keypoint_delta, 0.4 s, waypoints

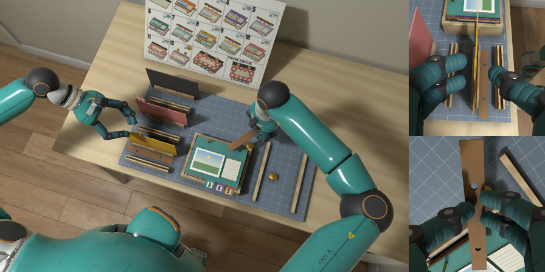R 153 914 311, 0 100 1, 57 1 -82, 4, tips 0 -11 144, 12 11 145, -12 10 145. L -213 850 297, 70 68 -23, -30 -1 -95, 20, tips 0 19 145, 12 -17 146, -12 -18 146. Base. Camera 1839, 0 95 30, 100 0 0

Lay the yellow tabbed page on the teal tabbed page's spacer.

R470502487511499498489499499t500501500i500499500m500498499 L500500500499500496501500504t500500500i500500500m500501500 B500500500
